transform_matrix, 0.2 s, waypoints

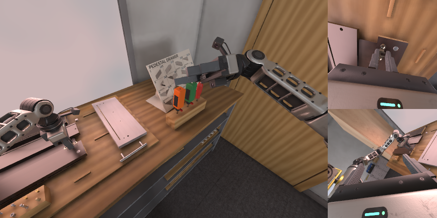R 429 -93 380, -15 98 -8, 77 7 -64, 110. L 470 366 66, 0 0 -100, -83 -56 0, 18. Base. Camera 124 -8 540, 75 -8 -66, -10 -99 0
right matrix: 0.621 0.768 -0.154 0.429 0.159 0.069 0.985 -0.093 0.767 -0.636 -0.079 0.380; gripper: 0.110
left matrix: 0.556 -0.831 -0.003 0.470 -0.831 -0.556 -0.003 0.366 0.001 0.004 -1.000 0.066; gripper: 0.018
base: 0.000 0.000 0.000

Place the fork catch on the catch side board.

right matrix: 0.621 0.768 -0.154 0.429 0.159 0.069 0.985 -0.093 0.768 -0.636 -0.079 0.380
left matrix: 0.557 -0.831 -0.002 0.469 -0.831 -0.557 -0.003 0.365 0.001 0.003 -1.000 0.057; gripper: 0.000
